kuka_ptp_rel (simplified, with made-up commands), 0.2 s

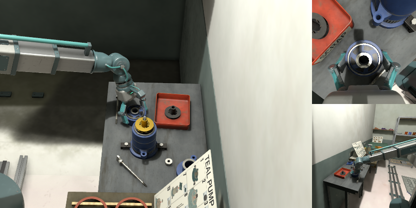R joints -19 70 110 110 -25 -61 -105, 722 136 -23, 29 -30 -91, -71 -70 0, 87. Torso joints 706. Base. Camera 745 -977 1252, 3 68 -73, 100 0 4

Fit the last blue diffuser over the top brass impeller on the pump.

PTP_REL {A1 0.00, A2 0.24, A3 -0.6, A4 -0.6, A5 0.05, A6 -0.20, A7 -0.10}
GRIP(76.7)
